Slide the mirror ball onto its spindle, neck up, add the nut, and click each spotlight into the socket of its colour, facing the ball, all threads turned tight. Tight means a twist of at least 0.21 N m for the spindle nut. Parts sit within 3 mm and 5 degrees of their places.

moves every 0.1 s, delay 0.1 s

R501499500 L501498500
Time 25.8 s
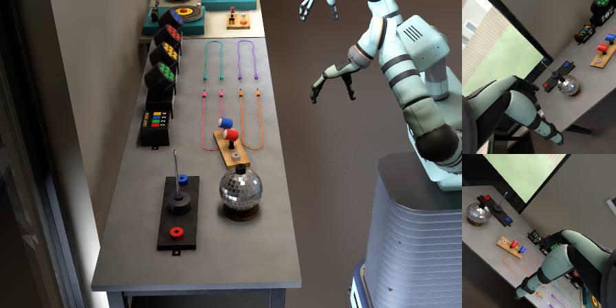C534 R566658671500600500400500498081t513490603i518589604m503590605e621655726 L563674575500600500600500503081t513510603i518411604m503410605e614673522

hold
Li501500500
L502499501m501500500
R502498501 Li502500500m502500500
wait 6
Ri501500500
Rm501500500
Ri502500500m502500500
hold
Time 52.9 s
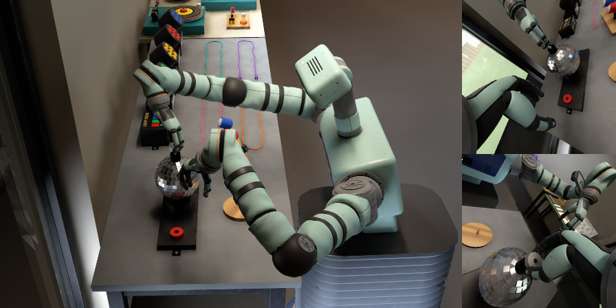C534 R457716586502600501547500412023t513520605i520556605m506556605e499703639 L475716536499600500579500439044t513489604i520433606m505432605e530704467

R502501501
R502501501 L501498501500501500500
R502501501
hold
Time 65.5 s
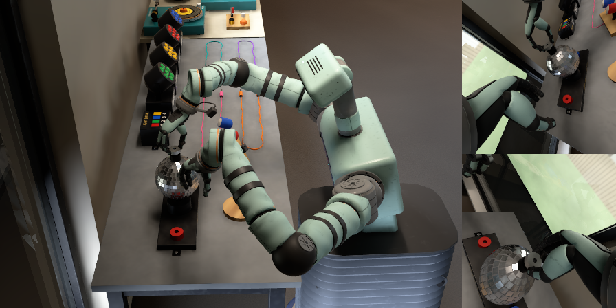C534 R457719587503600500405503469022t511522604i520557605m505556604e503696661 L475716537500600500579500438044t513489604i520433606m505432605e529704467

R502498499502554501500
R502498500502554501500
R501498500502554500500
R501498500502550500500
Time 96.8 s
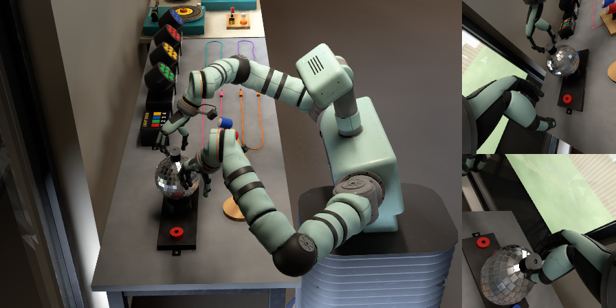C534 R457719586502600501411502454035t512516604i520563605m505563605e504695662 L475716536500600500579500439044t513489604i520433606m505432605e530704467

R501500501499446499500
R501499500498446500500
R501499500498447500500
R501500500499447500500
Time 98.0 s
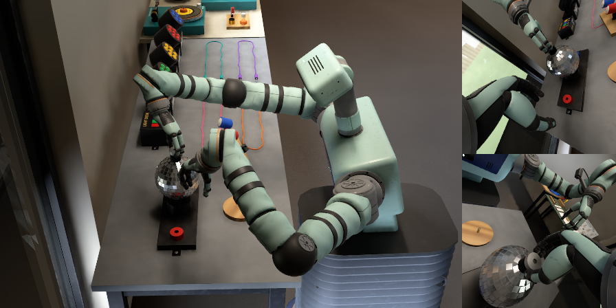C534 R457720586502600500548499413034t512516604i520563605m505562605e499704640 L475716537500600500579500438044t513489604i520433606m505432605e530703467

Rt500502500i500497500m500498500
Rt500505500i500495500m500495500
R502498501i500495500
Rt500504500i500495500m500495500
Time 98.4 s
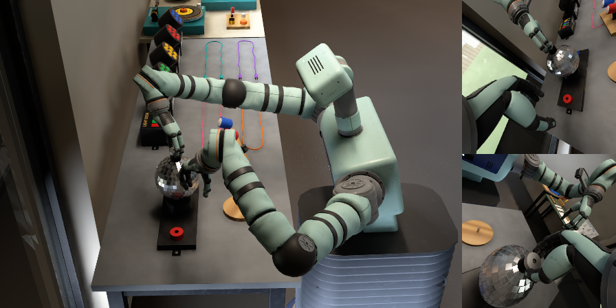C534 R457720586502600500548499412029t512518604i520559605m505560605e499704640 L475716536500600500579500439044t513489604i520433606m505432605e530703467

Rt500499500i500499500m500495500
Rt500504499i500497499m500498499
Rt501516496i499492498m500494498
Rt503527491i498487496m500490495
hold
Rt502526491i498487496m499489495
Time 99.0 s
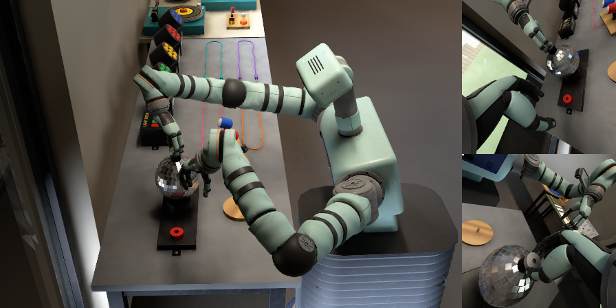C534 R457720586502600500548499412024t513520604i520557605m505556605e499704640 L475716536500600500579500439044t513489604i520433606m505432605e530703467

R503498501500501500500t502522494i499488497m499491497
R503498501500506500500t502520494i499489497
R502499501500513500500
R502499501501525500500m500492497
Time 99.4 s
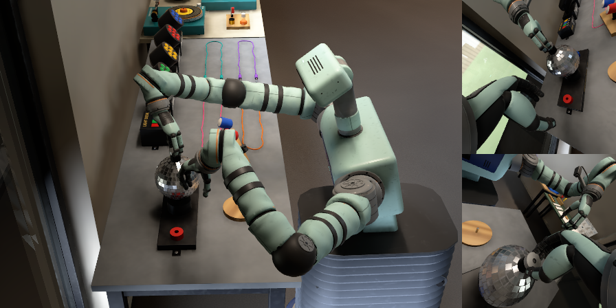C534 R457720586502600501545499411023t512520604i520557605m505556604e499705641 L475716536500600500579500438044t513489604i520433606m505432605e530703467

R502498501501535500500t504523493i498488497m500492497
R502498502500540500500t505526491i498487496m500491496
R503498501500540500500t506529489i498486495m500489495
R503498501500535501500
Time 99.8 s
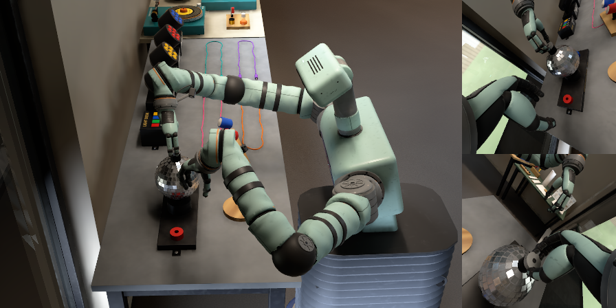C534 R456720586502600501498501400022t510521604i520556605m505555604e499709655 L474716537500600500579500438044t513489604i520433606m505432605e530703467

R503498500500531500500t508528489
R502498500501528500500
R502498500501527500500
R503498500500528500500e502492503
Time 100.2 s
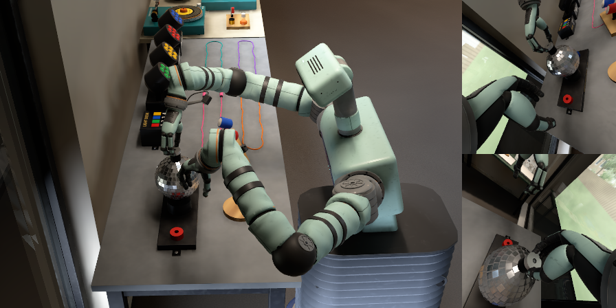C534 R456720586502600501452502412022t509521604i521556605m505555604e501706663 L474716537500600500579500438044t513489604i520433606m505432605e530703467

R503498500500528500500
R502498500501528500500
R502498499501526500500
R502498499501516500500t509528489i497485495
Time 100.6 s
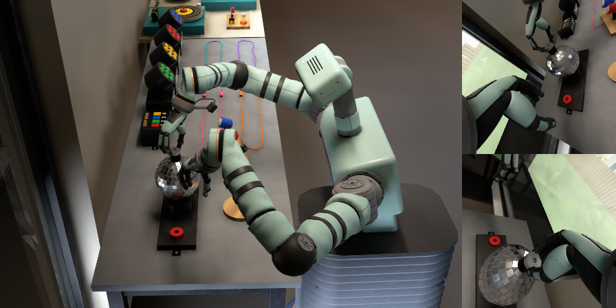C534 R456720587502600500420502440022t510522604i521556605m505555604e503700664 L474716537500600500579500438044t513489604i520433606m505432605e530704467

hold
R502498499500501500500
hold
hold
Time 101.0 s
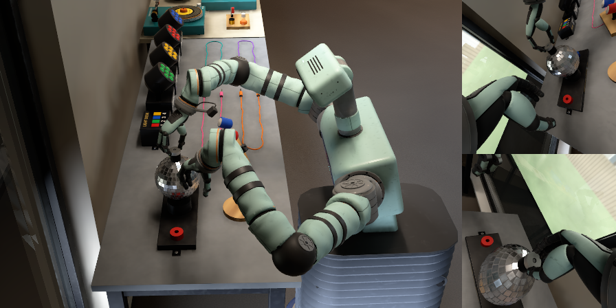C534 R456720587502600500412502452022t511522604i520556605m505555604e504698663 L475716537500600500579500438044t513489604i520433606m505432605e530704467

R502498499501510500500
R503498499501521500500
R503498499501525500500
R502498498500525500500
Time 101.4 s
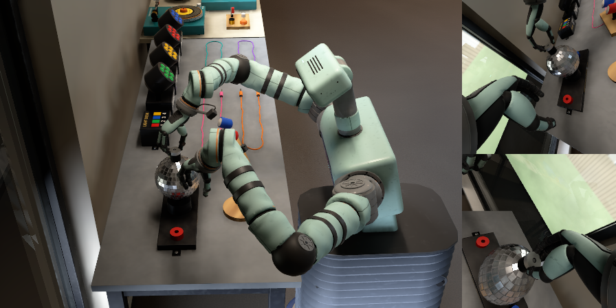C534 R457720587502600501406502466022t511522604i520557605m505555604e504694662 L475716537500600500579500439044t513489604i520433606m505432605e530704467

R502498498500525500500
R502498499501524500500
R502498498501515500500
hold
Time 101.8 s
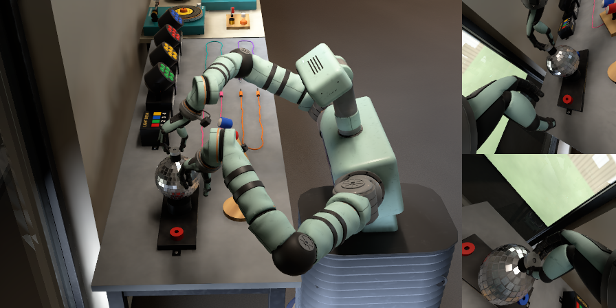C534 R457720587502600500400502502022t512522604i520557605m505555604e506687656 L475716537500600500579500438044t513489604i520433606m505432605e530704467

R501498499500501500500
hold
R501498499500502500500t509528489m500489496
R502498498500511500500
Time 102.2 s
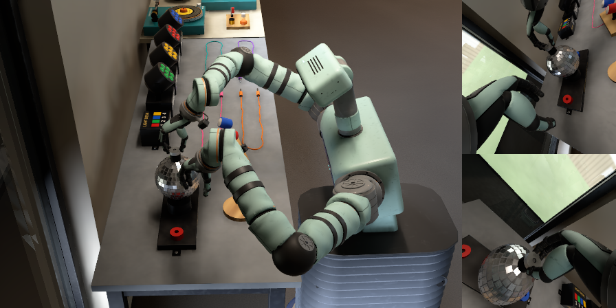C534 R457720587502600501400502507022t511522604i520557605m505555604e506686655 L475716537500600500579500438044t513489604i520433606m505432605e530704467

R502498498501520499500
R501498498501524499500
R501498498501526500500
R501498498501526501500
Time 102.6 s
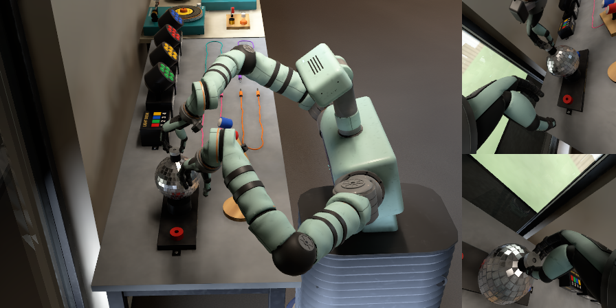C534 R457720587503600501405502531022t512521604i520557605m505555605e507681648 L475716537500600500579500439044t513489604i520433606m505432605e529704467

R501498499500524501500
R501498499500515500500
hold
hold
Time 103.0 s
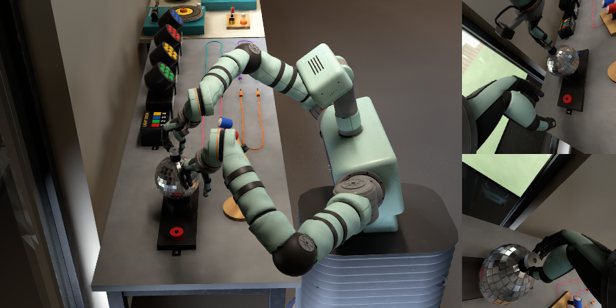C534 R457720587502600500420501559022t510522604i520557605m505555605e510676639 L475716536500600500579500439044t513489604i520433606m505432605e529704467

R501498500500510500500
R501498499501518500500
R501498499501521500500
R501497499500520500500
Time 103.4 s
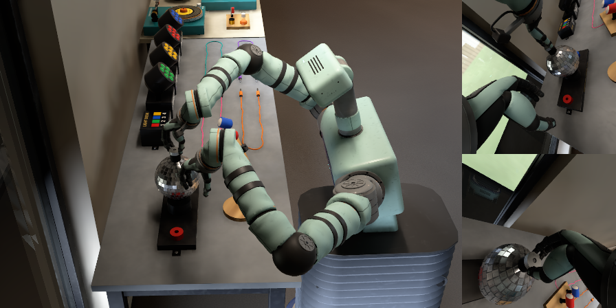C534 R457720587502600501428501570021t510522604i520557605m505555605e511674635 L475716537500600500579500439044t513489604i520433606m505432605e529704467

R501498499500513500500t512528489i497484495m500488495
hold
hold
Rt514527489
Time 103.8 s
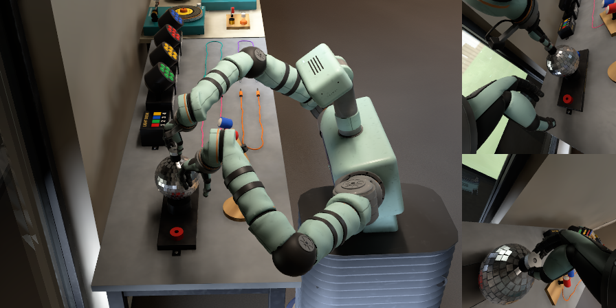C534 R457720587503600501442501582021t509523604i520557605m505556605e513673629 L475716537500600500579500438044t513489604i520433606m505432605e529704467

R501498500500500500500t511521493i498487496m499490496
R501498500500498500500t504507499i499496499m500496499
R501498500500495500500t499500500i500501500m500501500
R501498500500489500500t500499500
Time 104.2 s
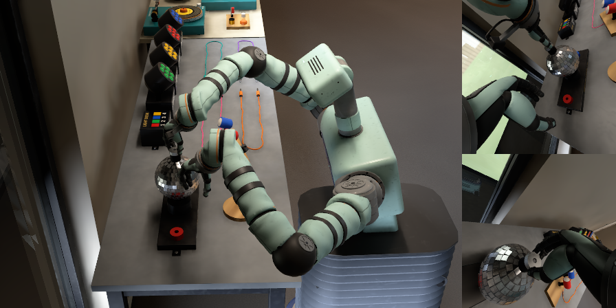C534 R457720587502600501440501580023t509522604i520557605m505556605e513673629 L475716536500600500579500439044t513489604i520433606m505432605e529704467

R501498500499482500500t500498500i500502500m500502500
R501499501499470499500t501498500i500502500m500502500e488515535
R501499501499458499500t501495500i500504500m500504500
R501498501498452500500t502496500i500504500m501504499
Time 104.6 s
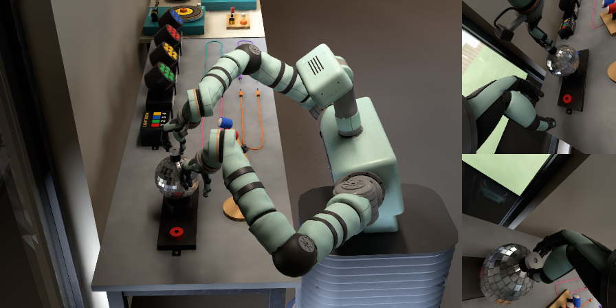C534 R457720586503600501415502553029t509520604i520561605m505560606e510676639 L475716536500600500579500439044t513489604i520433606m505432605e529704467

R501498501498451500500t503497501
R501498502499452500500i500499500m500501500
R501498502499455500500t502500500m500499500
R500499502499472500500
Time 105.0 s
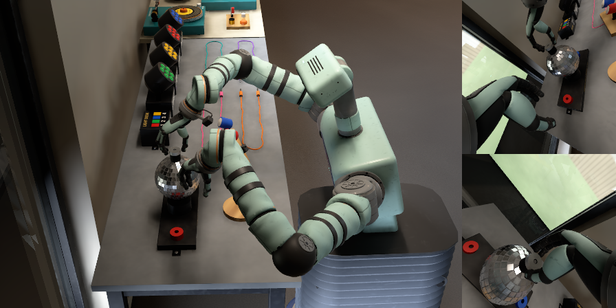C534 R457720586502600501402502482035t511516605i520563605m506563605e505689657 L475716536500600500579500439044t513489604i520433606m505432605e530704467

Rt501500500
R502499500500499499500t501500500
hold
hold
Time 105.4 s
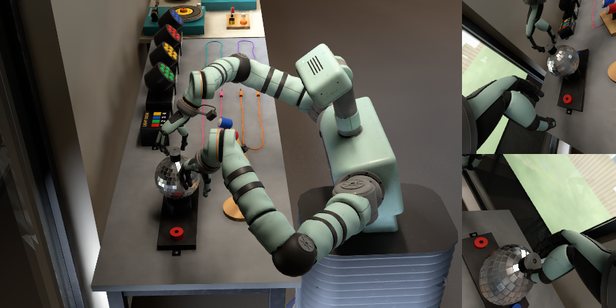C534 R457720586502600501406502466034t512516604i520562605m506562605e504694662 L475716536500600500579500439044t513489604i520433606m505432605e530704467

R501499501t500503500i500497500m500498500
Rt500505500i500495500m500495500
Ri500495500
R501499500t500504500i500495500m500495500
Rt500500499i500499500m499500500
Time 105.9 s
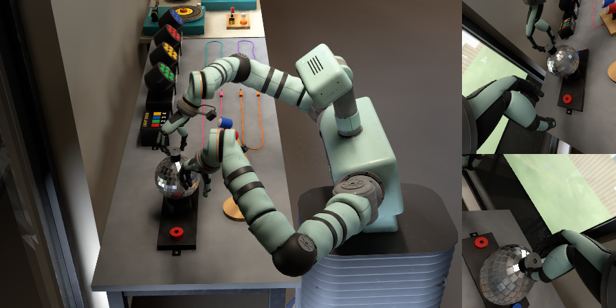C534 R457720586502600501406503466027t513519605i520559606m506559605e504694662 L475716536500600500579500438044t513489604i520433606m505432605e529704467

Rt501513497i499494498m500495498
Rt503526491i499488496m499489495
Rt504534486i498483494m500485493
hold
Rt504533486m500485494
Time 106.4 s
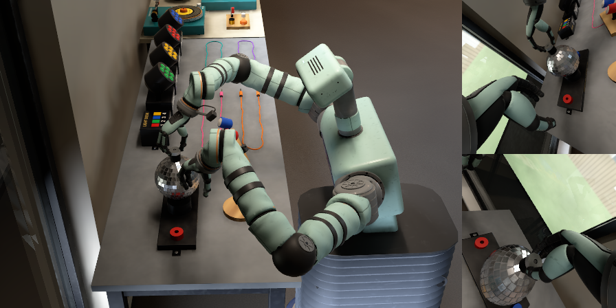C534 R457720586502600501406503466023t513521604i520556605m505557604e504694661 L475716536500600500579500439044t513489604i520433606m505432605e529704467

hold
R501498501500505500500
R501498501500511500500
R501498501500514500500
R501498501500515501500
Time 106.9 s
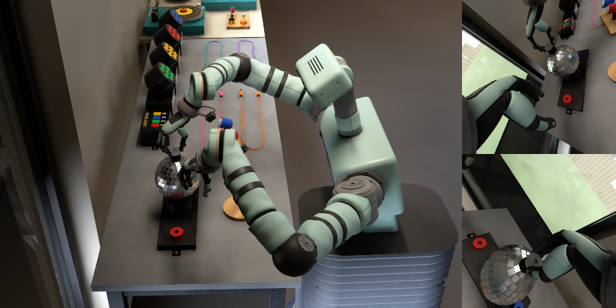C534 R457720586503600501403503474022t512522604i521556605m506557604e504693660 L475716536500600500579500439044t513489604i520433606m505432605e529704467

R501498502501520501500
R501498502501525500500
R501498501500527500500
R501498502500527501500
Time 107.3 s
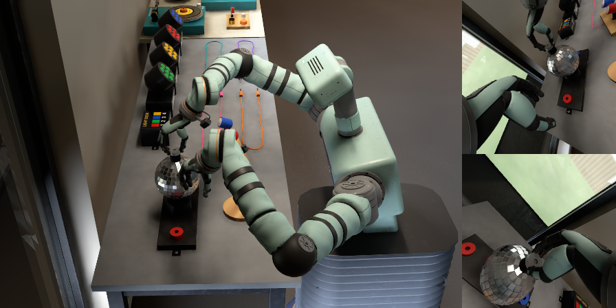C534 R457720586502600501400502504022t510522604i521555605m507558605e506686655 L475716536500600500579500439044t513489604i520433606m505432605e529704467

R501498503501527501500t509532486m498483493
R501498503501526500500
R502498503500517500500
Rt511532486
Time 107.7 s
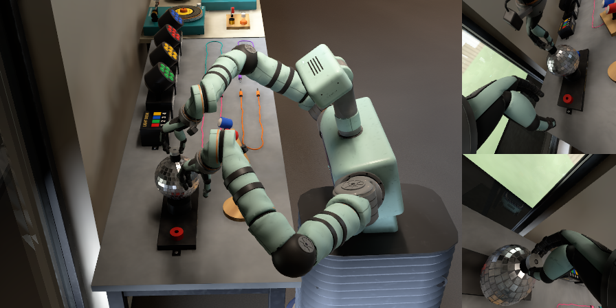C534 R457720586502600501410502543022t509522604i521555605m507558605e508679645 L475716536500600500579500439044t513489604i520433606m505432605e529704467

hold
hold
R502498502501509500500
R502498502501518500500t511533486
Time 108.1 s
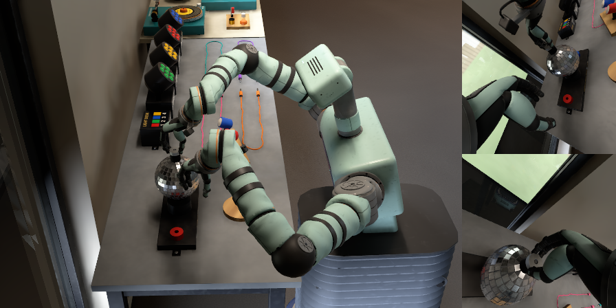C534 R457720586502600500412502547022t510522604i521555605m507558605e509678644 L474716536500600500579500439044t513489604i520433606m505432605e529704467

R502498502500521500500
R503498503500521500500
R503498503500521500500t511533485m498481492
R503498503500520500500
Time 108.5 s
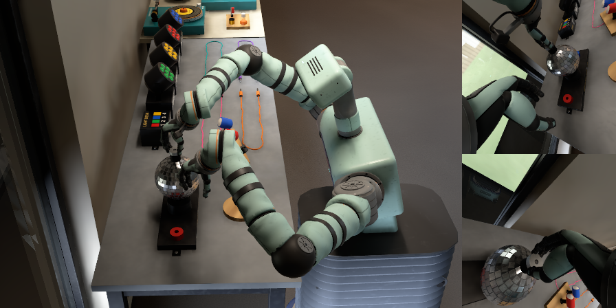C534 R456720586502600501428501570022t510522604i521555605m507559605e511674635 L474716536500600500579500439044t513489604i520433606m505432605e529704467

R503498503500513500500
Rt514533485i496485495m498480491
R503498502500501500500
Ri496483494m498484493
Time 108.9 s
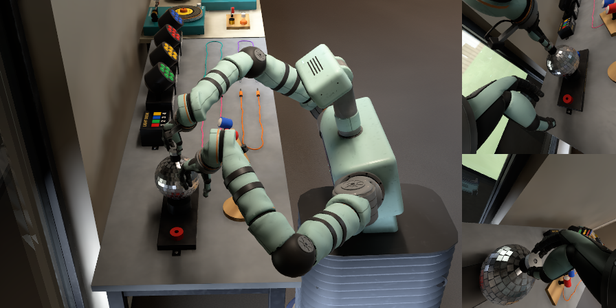C534 R457720586502600500443501582022t511522604i522556605m506557605e513673629 L475716537500600500579500438044t513489604i520433606m505432605e529703467

Rt509526490i497486496m498488495
R500499500500498500500t503509498i499495499m500496499
R501499501500494500500t500499500i501500500m501501500
R501499501499489499500t500499500i500501500m501502500e493507513
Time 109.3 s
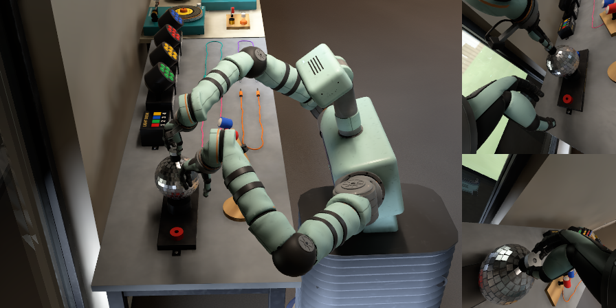C534 R457720586502600501441500581023t512521604i522557605m504556605e513673629 L475716536500600500579500438044t513489604i520433606m505432605e529704467

R500499500499482499500t500498500i500502500m501502500
R501499501499467499500t500498500i500502500m501502500
R502499501499454499500t500494500i500505500m501505500
R502499501498448500500t501496500i499504500m500505500
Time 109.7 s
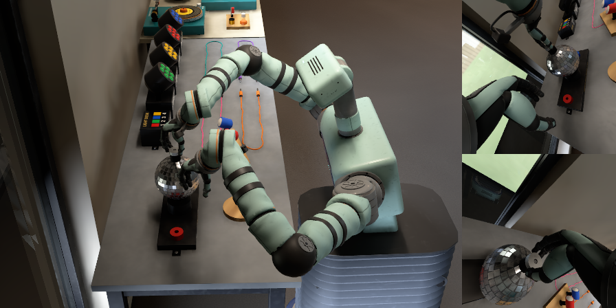C534 R457720586503600501419502559028t511519604i522559606m506560605e510676639 L474716536500600500579500438044t513489604i520433606m505432605e529704467

R501498502498447500500t501498500i498502500
R500498502498446499500m499500500e488546538
R500499501498446499500
R501500501498447499500
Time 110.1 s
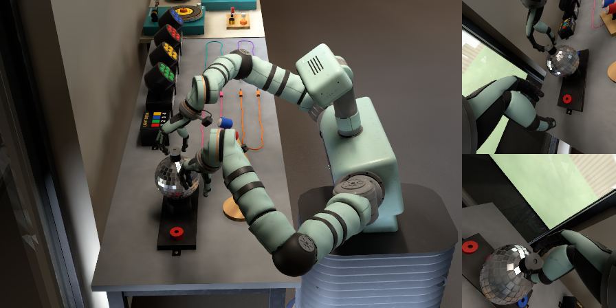C534 R457720586503600501402503482036t512515604i520563606m506565605e504691659 L475716536500600500579500439044t513489604i520433606m505432605e530704467

R501499501498447499500m500499500
R501499500498446500500m500499500
R501499500498450500500
R501499500499469500500
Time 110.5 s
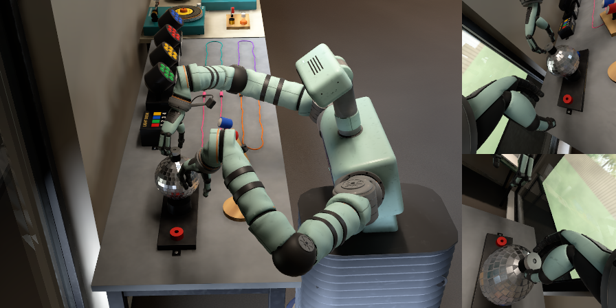C534 R457720586502600501446502416034t512516604i520562606m505563605e501706663 L475716537500600500579500439044t513489604i520433606m505432605e530704467

hold
R502499500500498500500
hold
hold
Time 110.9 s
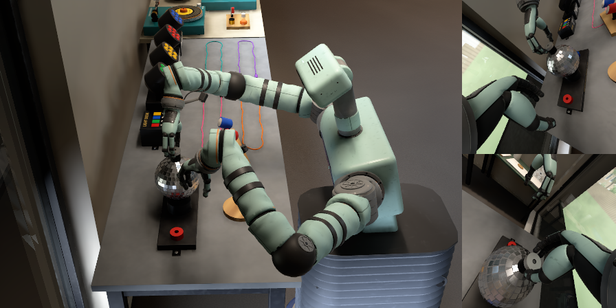C534 R457720586502600500471501404034t512516604i520562606m505562605e500709660 L475716536500600500579500439044t513489604i520433606m505432605e530704467

hold
hold
R501498501
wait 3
Rt500505500i500494500m500495500
hold
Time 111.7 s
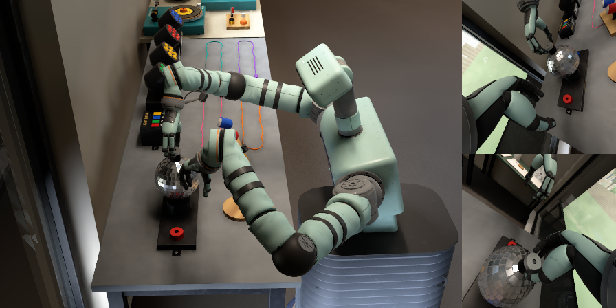C534 R456720586503600500471501404034t512516604i520562606m505562605e500709660 L475716536500600500579500439044t513489604i520433606m505432605e530704467

Rt500502500i500494500m500495500
Rt500499500i500493500m500495500
R501499501i500498500m500495500
Rt500502500i500497499m500499500
